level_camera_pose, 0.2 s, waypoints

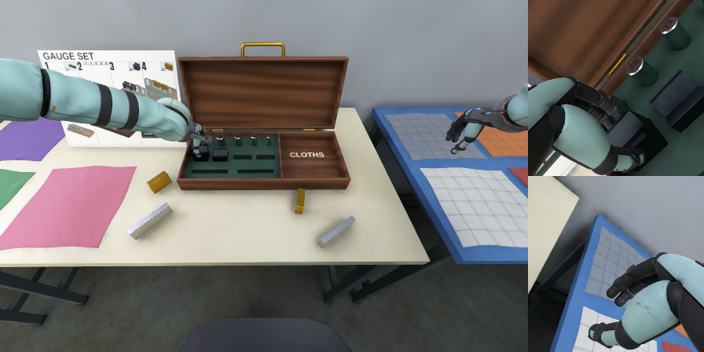R 451 335 373, 0 100 0, 34 -1 94, 32, tips 13 17 105, 18 62 105, 4 62 105. L -200 450 475, -5 100 0, 0 0 -100, 30, tips 14 -16 105, 19 -59 106, 3 -59 106. Base. Head 0 43. Camera 516, 0 78 63, 100 0 0
R613584343500600500534499594032t500500500i500500500m500500500 L450612369495600500500500400030t500500500i500500500m500500500 B500500500 E500500

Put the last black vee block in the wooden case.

R613584343500600501534499594032m500501500 L450613369495600500500500400016t500476493i498515496m500509497 B500499500 E503499
